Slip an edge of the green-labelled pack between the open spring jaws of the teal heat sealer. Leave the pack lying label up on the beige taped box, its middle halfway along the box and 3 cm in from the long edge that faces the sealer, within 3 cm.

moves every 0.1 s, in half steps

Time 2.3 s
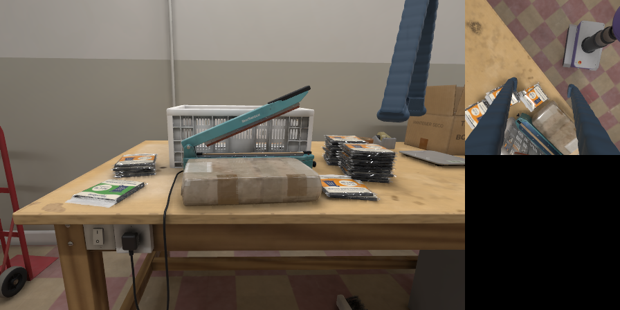C514 R589510381500600501430500428190e578328305

R500498500
R491498500
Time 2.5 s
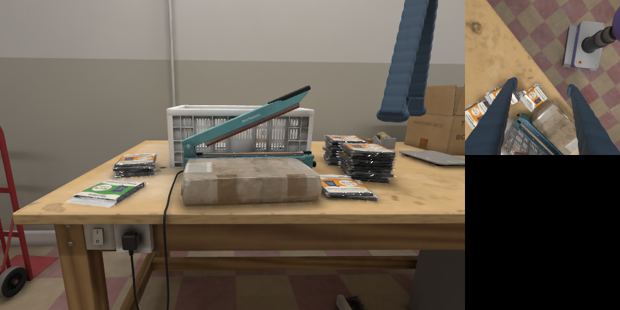C514 R589510381500600501430500428190e578328305

R476500500500498500496
R452502500500494500500
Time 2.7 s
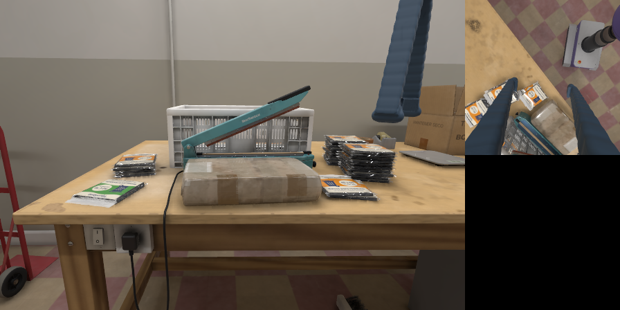C514 R585510381500600500431500428186e577328305

R425504501500492500500
R408504504500492500500
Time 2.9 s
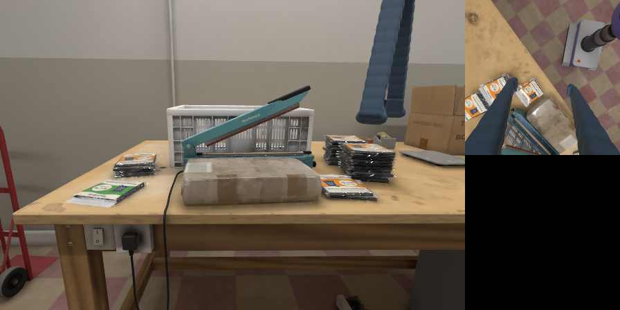C514 R576511381500600500433501425186e572328306

R401504505500492500497
R399506504501492503500
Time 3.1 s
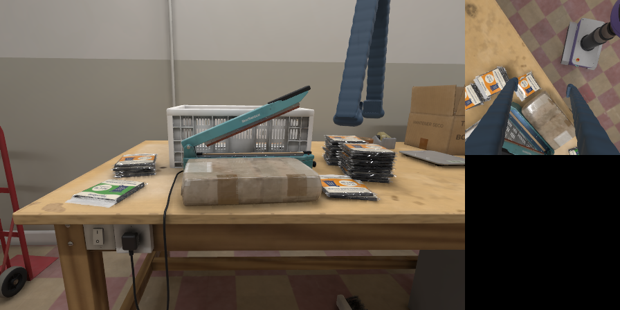C514 R564512382501600500436501423183e566329306

R395506505501490503500
R397506504501490503500
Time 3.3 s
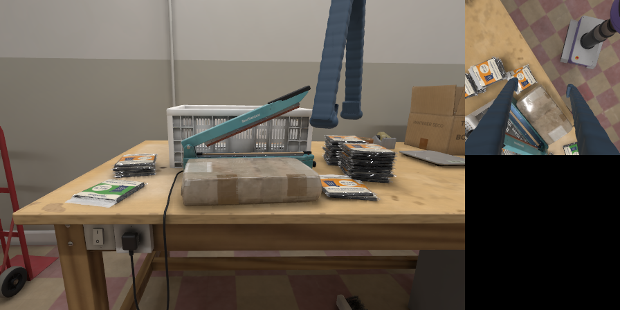C514 R553513383502600501439501421183e559329307

R397508504500490504496
R397508504500492504500
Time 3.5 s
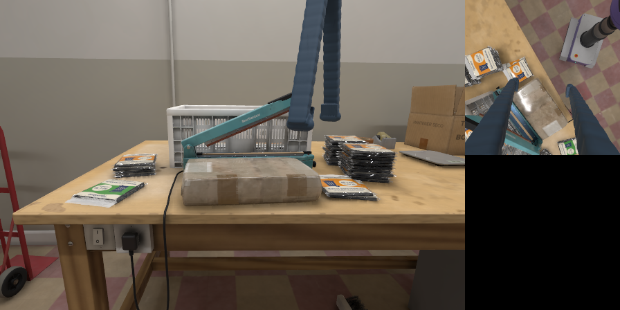C514 R541514383501600500442501419179e553331308

R396506505500492504500
R395508505500490504500
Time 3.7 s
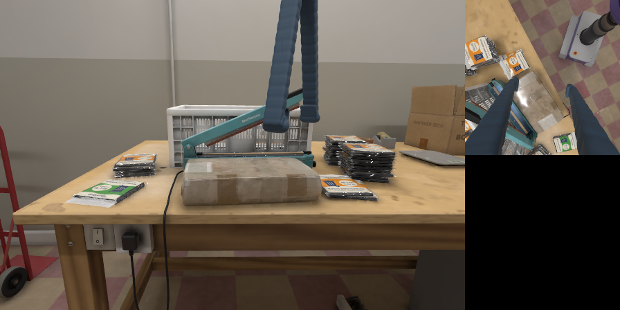C514 R529515384501600500444501417179e546332309

R397508504500490504497
R397508504501490503500
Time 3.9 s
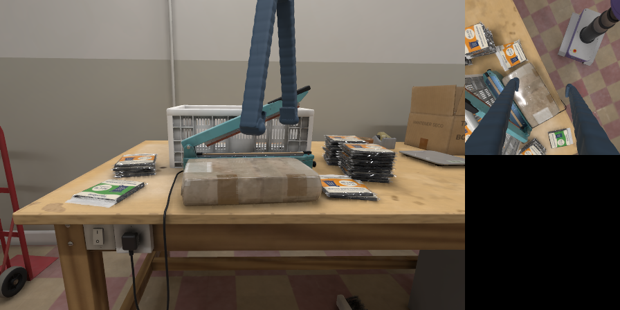C514 R518516385501600500447501415176e540335310

R397508504501490503500
R397510504500492504500
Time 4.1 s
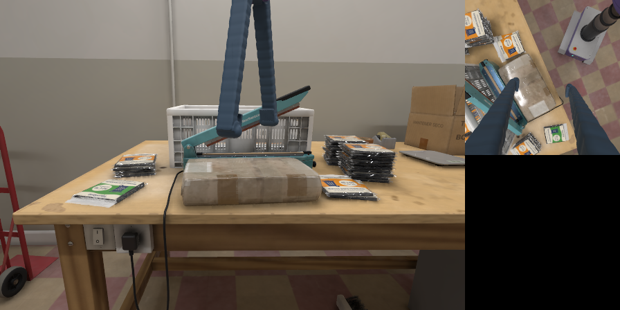C514 R506518385502600500451501413176e533337310

R397510504500492504496
R397510504500490504500
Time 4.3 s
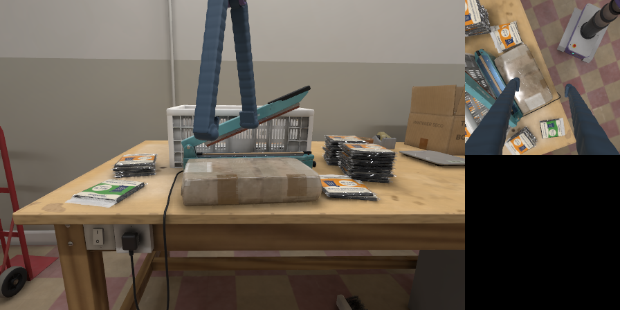C514 R494519386501600500454501411172e526341311

R398510506501490503500
R399512504501492503500
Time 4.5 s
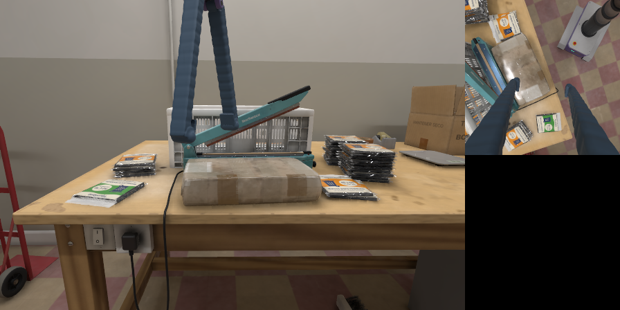C514 R483521387502600500457501410172e519344312

R397514504500492504500
R399514504500490504500
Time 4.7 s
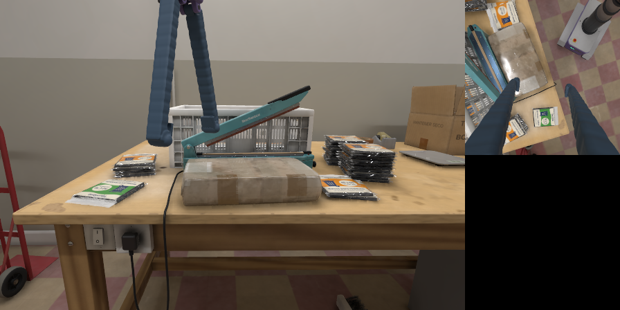C514 R472523387501600499460500408172e513349313

R399514504503490503500
R397516504503490503500
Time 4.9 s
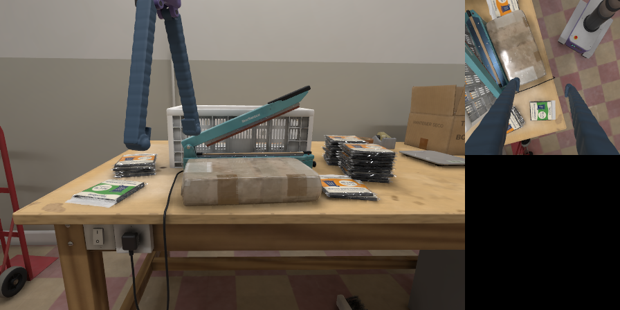C514 R460525387502600500463501407172e506354313

R400518503500490504500
R401522505500492504500
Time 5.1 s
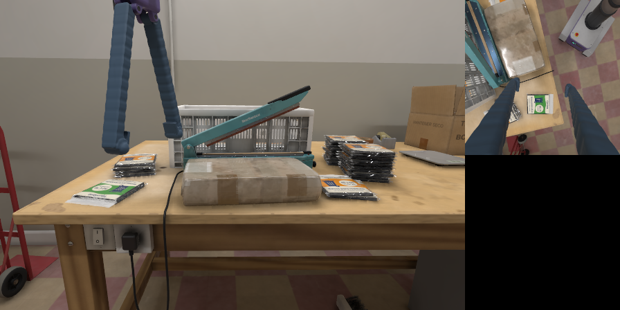C514 R449527388501600499467500406172e500360314

R399524504503492503500
R400526503503490503500
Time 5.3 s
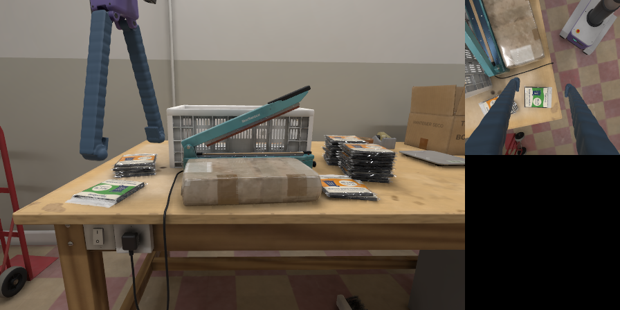C514 R437530388502600500470500405172e493366314

R403528504503490503500
R416536506501492503500
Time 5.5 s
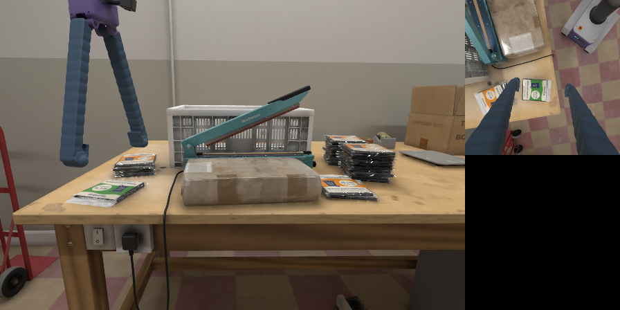C514 R427534389502600500473500404172e486374315

R433538502500492504500
R457534502502492505500
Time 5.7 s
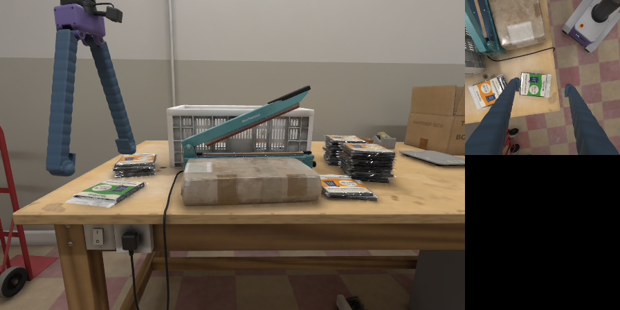C514 R420539389502600499476499403172e481383316

R479526502
R492514498503498503500
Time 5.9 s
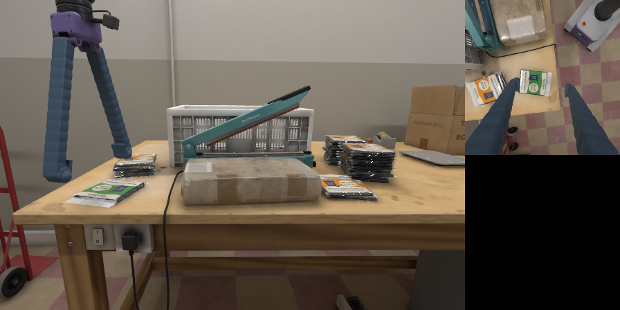C514 R419541390501600500478500403172e480386316

hold
hold
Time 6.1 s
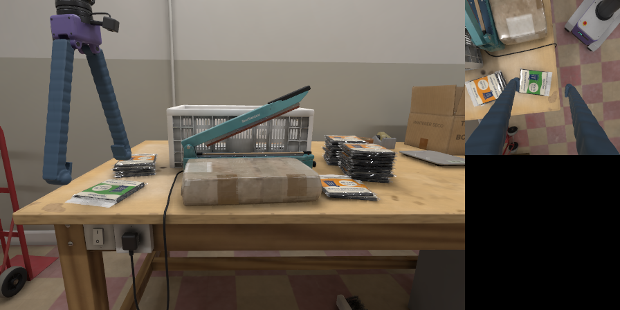C514 R418542389501600500478500402172e480386316

R503496499
hold
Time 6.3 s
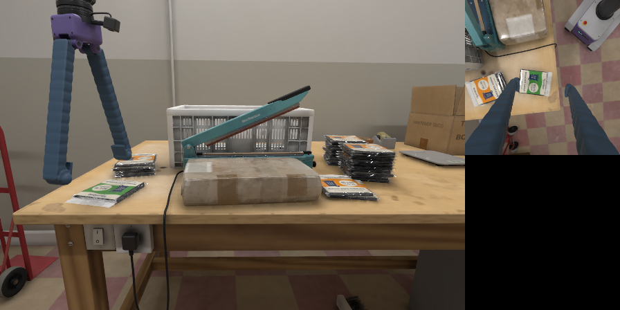C514 R419542390500600500478500402172e480385316

hold
R501494498
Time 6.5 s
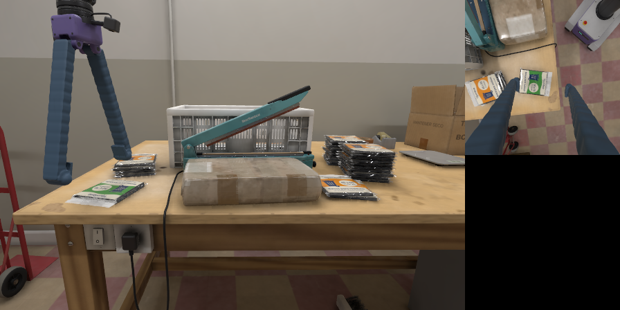C514 R419542390500600500478500402172e480385316

R501492498
R501492498
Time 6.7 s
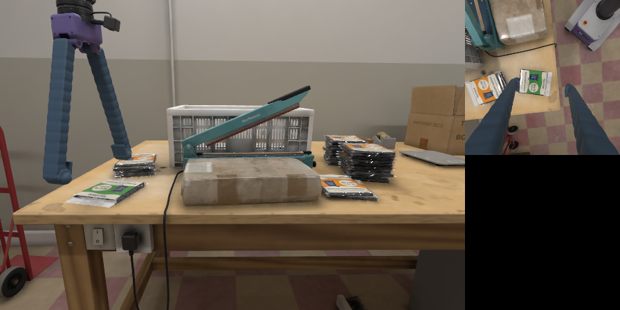C514 R419541389500600500478500402172e480385316

hold
hold
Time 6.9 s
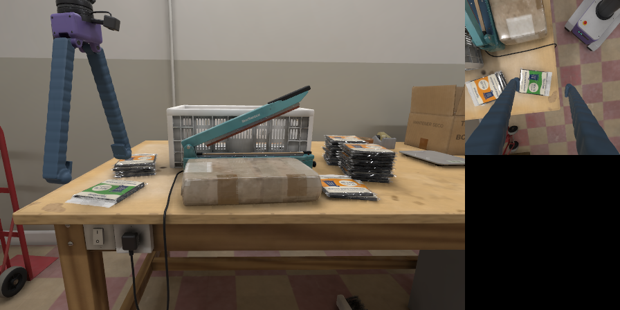C514 R419541389500600500478500402172e480385316

hold
R504500511
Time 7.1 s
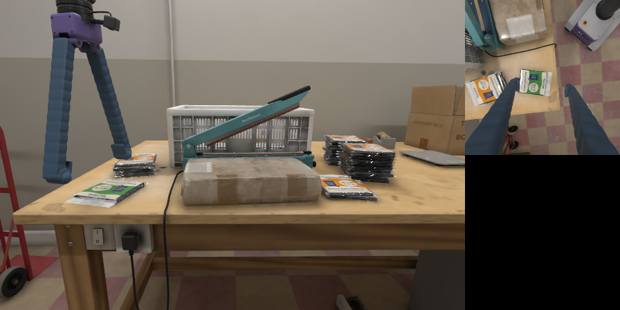C514 R419541390500600500478500402172e480385316

R507506523
R510522535
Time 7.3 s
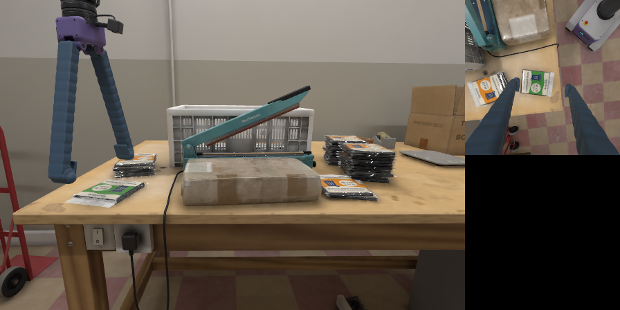C514 R419543393500600500478500402172e480387317

R513540539
R508550530
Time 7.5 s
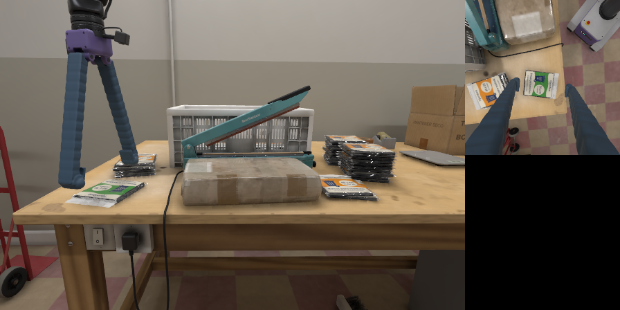C514 R421548397501600500478500402172e481394321

R504550515
R501542503
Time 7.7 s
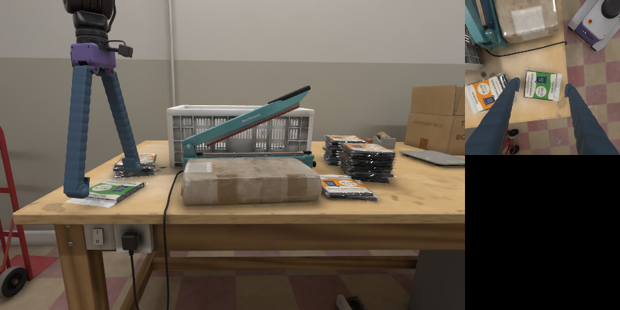C514 R421554398501600499478499402172e480399323

R502534501
R500522500
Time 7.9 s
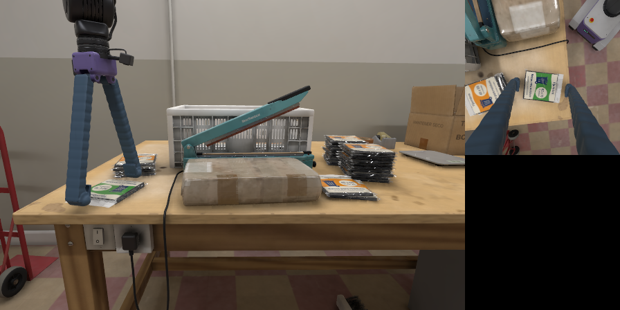C514 R421558399500600500478500402172e480402323

R501512498
hold
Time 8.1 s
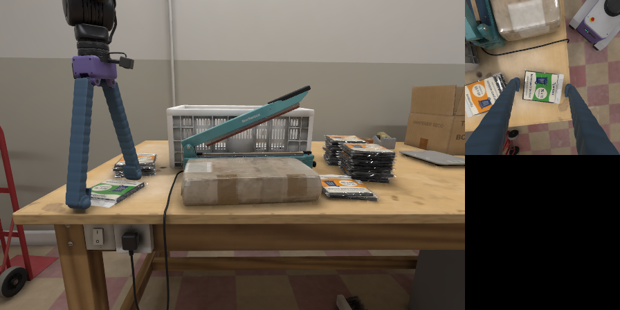C514 R421559399500600500478500402172e480403323

hold
hold
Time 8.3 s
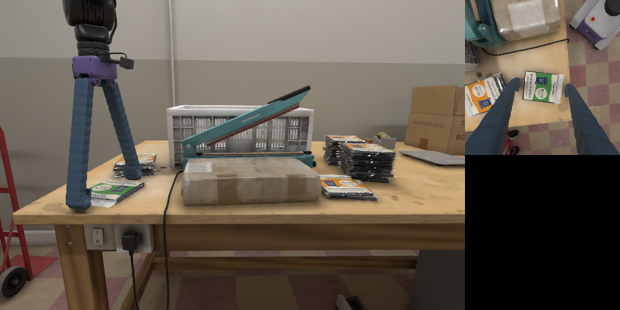C514 R421559399500600500478500402172e480402323

hold
R501498498
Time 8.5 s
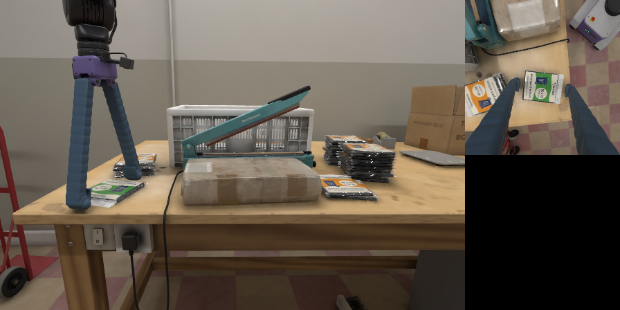C514 R421559399500600500478500402172e480402323

R501500498
R501502498
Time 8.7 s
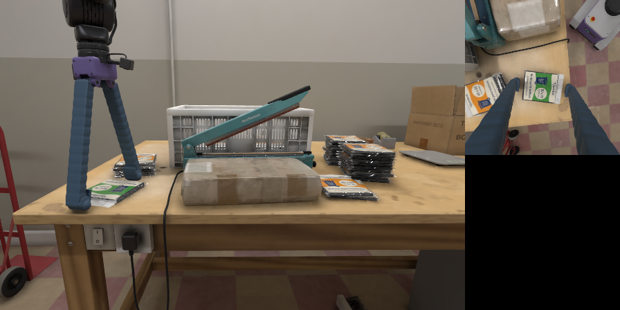C514 R421560399500600500478500402172e480402323

R502502501
R503502499
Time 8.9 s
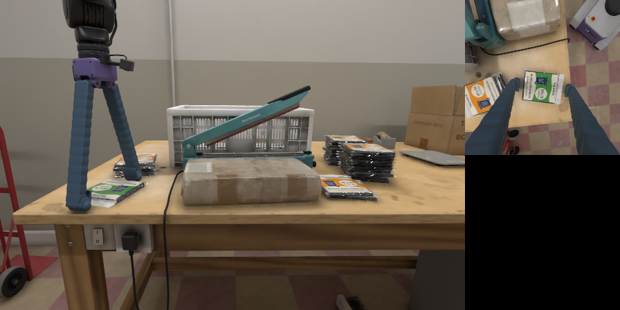C514 R421560399500600500478500402172e480403323

R501502498
R501504498
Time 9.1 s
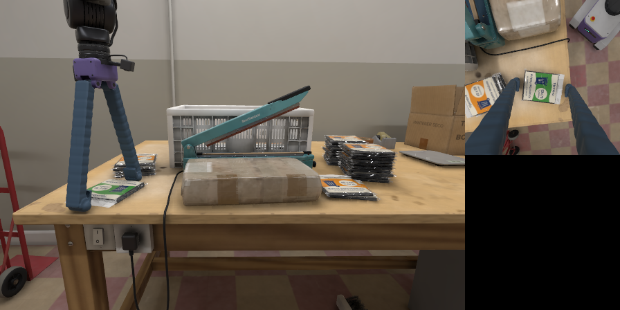C514 R421560399500600500478500402172e480403323

R501496498
hold
